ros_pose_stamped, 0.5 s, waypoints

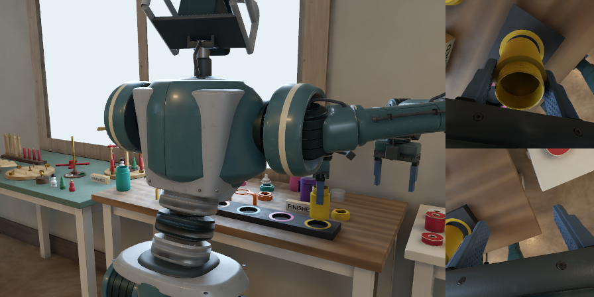R 480 -338 173, 0 0 -100, -18 -98 0, 82. L 449 -137 108, 1 -1 -100, -95 -30 0, 57. Base. Camera -666 -482 483, 83 52 -19, 53 -85 0
right_pose: {position: {x: 0.4802, y: -0.3377, z: 0.1730}, orientation: {x: 0.996, y: -0.088, z: 0.002, w: 0.000}}
right_gripper: {position: 0.0820}
left_pose: {position: {x: 0.4491, y: -0.1372, z: 0.1084}, orientation: {x: 0.808, y: -0.590, z: 0.004, w: 0.001}}
left_gripper: {position: 0.0570}
base: {forward: 0.0000, left: 0.0000, turn_left: 0.000}

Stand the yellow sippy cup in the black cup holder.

right_pose: {position: {x: 0.4804, y: -0.3375, z: 0.1730}, orientation: {x: 0.996, y: -0.088, z: 0.002, w: 0.000}}
left_pose: {position: {x: 0.4473, y: -0.1386, z: 0.1032}, orientation: {x: 0.808, y: -0.590, z: 0.006, w: 0.002}}
left_gripper: {position: 0.0511}
